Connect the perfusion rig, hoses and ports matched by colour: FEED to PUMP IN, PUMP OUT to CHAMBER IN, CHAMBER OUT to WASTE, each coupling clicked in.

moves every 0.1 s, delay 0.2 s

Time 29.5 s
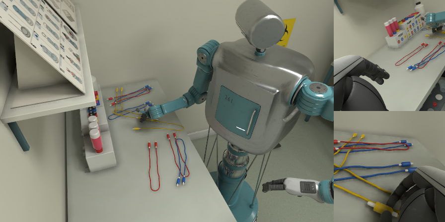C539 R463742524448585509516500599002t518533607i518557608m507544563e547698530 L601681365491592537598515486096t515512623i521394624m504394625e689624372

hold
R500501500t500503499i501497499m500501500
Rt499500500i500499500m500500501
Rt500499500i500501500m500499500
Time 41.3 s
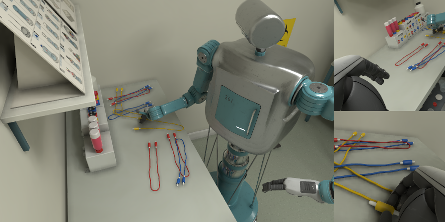C539 R462743525448585509516499599003t517533607i519559608m506543574e546698531 L601681365491592537598515486096t515512623i521394624m504394625e689624372

R500497499t501511495i501490495
R500491499i502490495m500500497
R500484500t501508496i502491496m500500497
R500480500t500505498i501494498m500500497
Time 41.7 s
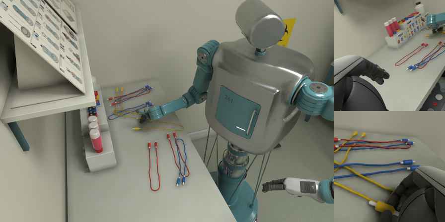C539 R462743525448585509516500599001t518534606i518558607m506543571e546698531 L601681365491592537598515486096t515512623i521394624m504394625e689624372

R500485500t500504498i500495497m500500497
Ri500495497m500500497
Rm500500497
Rm500500497
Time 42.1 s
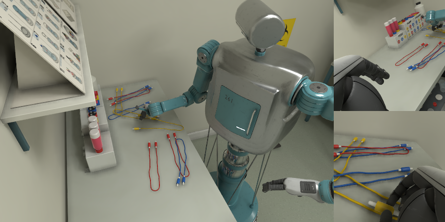C539 R462736525448585508516500599001t518534606i518558608m506544567e546698532 L601681365491592537598515486096t515512623i521394624m504394625e689624372

hold
R499498497500499500500t500506497i501494497m500501498
R496494490499498500500t501508496i502492496
R493489480498495500500m500501499e491501496
R489483465496492499500t501509496i502491495e485501491
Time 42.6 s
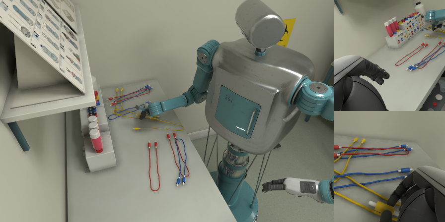C539 R462736524448585508515500599002t518534606i518558608m506544563e546698531 L601681365491592537598515486096t515512623i521394624m504394625e689624372

R484478454495489499500e480501484
R482477446494488499500e477501477
R481481443494487499500e476500473
R480488441494486498500e476498470
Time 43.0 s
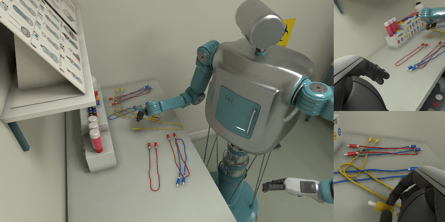C539 R457728508448585497503505600002t518534606i520558608m506545563e538698525 L601681365491592537598515486096t515512623i521394624m504394625e689624372

R479495441494486498500e477496470
R479502445494487498500i501490495e479495473
R479508454494488498500t501512494i501488493 L500500500
R479513469495489498500t501514493i502487492
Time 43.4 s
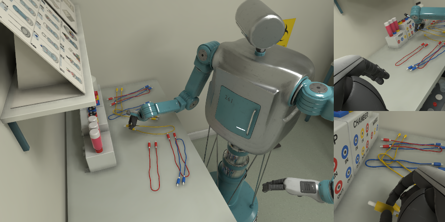C539 R449724483453586480484514598002t518534606i520558608m506545563e528697512 L601681365491592537598515486096t515512623i521394624m504394625e689624372

R480515482496492498500t501516491i503485490
R484513492498495499500t502518490i504483489
R490509496t502519488i504482487
R496505499i504482488
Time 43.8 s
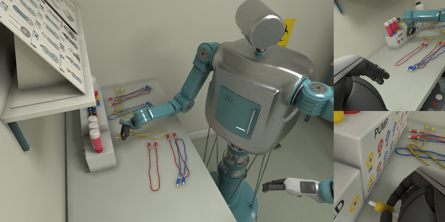C539 R440729470459586469471520594002t518534606i518557608m506545563e523695507 L601681365491592537598515486096t515512623i521394624m504394625e689624372

Rt501515492i503485491m500501499
Rt501511494i502489493m500501498
Rt501509495i502491494m500500499
hold
